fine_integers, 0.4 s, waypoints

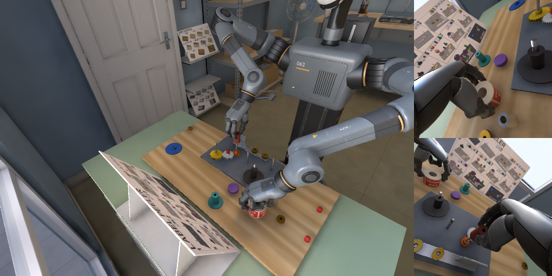R 503 -111 134, 2 2 -100, 99 -12 2, 19, tips 17 30 123, 25 65 124, 6 65 124, -14 43 56. L 668 107 51, 0 0 -100, -69 73 0, 56, tips 17 -11 124, 27 -84 125, 6 -84 124, -13 -40 66. Base. Camera 1032 287 662, -52 -57 -64, -70 71 -6
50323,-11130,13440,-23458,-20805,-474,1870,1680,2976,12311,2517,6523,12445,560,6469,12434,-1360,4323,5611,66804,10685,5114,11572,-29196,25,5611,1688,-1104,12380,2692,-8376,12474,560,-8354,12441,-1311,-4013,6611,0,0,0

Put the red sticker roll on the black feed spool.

50289,-11157,9418,-23453,-20803,-485,356,1899,4956,11619,2418,5422,12135,560,5552,12102,-1341,4332,5612,66867,10656,5099,11577,-29205,29,3447,1970,-4845,11486,2565,-6395,12277,560,-6413,12048,-1309,-4008,6390,-3,-1,0
